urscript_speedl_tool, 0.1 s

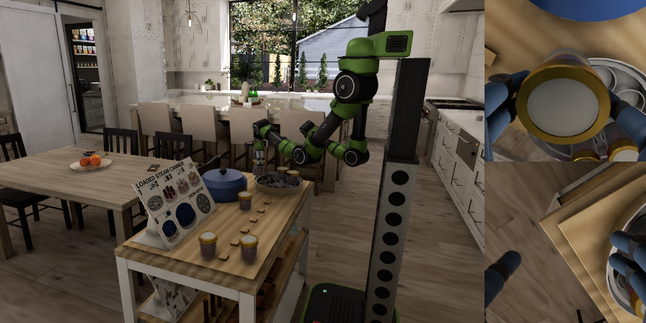R 433 578 1856, -2 100 -2, -74 -3 -67, 84, tips 0 -51 145, 12 50 147, -12 49 147. L 92 532 1687, 0 100 -2, -15 2 99, 57, tips 0 37 145, 12 -37 146, -12 -37 146. Base. Camera 1516, 0 29 96, 100 0 0

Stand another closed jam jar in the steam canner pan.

speedl(in_tool([0.036, -0.051, -0.005, -0.01, 0.02, 0.19]), a=5) # right
rq_move(84) # right
set_thumb([0.000, 0.000, 0.000]) # right
set_index([0.000, 0.000, 0.000]) # right
set_middle([0.000, 0.000, 0.000]) # right
speedl(in_tool([-0.134, 0.173, 0.077, 0.00, 0.00, 0.00]), a=5) # left
rq_move(169) # left
set_thumb([0.000, 0.000, 0.000]) # left
set_index([0.000, 0.000, 0.000]) # left
set_middle([0.000, 0.000, 0.000]) # left
set_base([0.000, 0.000, 0.00])
